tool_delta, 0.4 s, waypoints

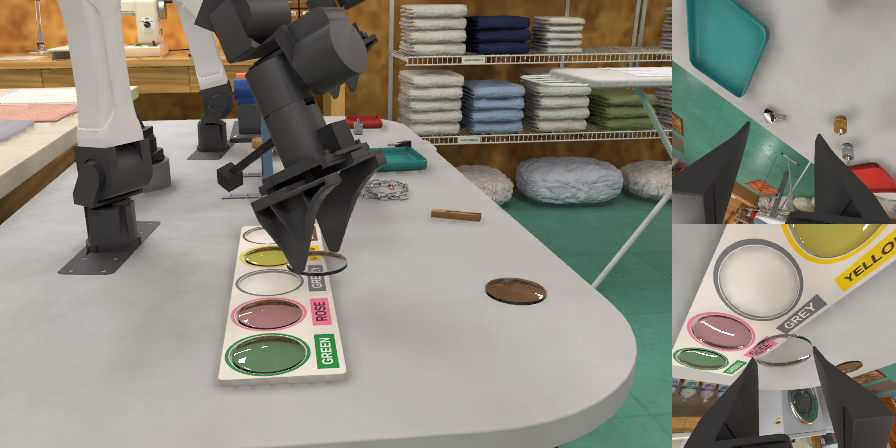R -25 251 658, 39 89 -25, 53 1 85, 64. L 11 176 1417, 44 90 -7, -45 29 85, 75. Camera 303, 0 32 95, 100 1 0

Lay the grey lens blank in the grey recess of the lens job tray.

R556494488501501501497
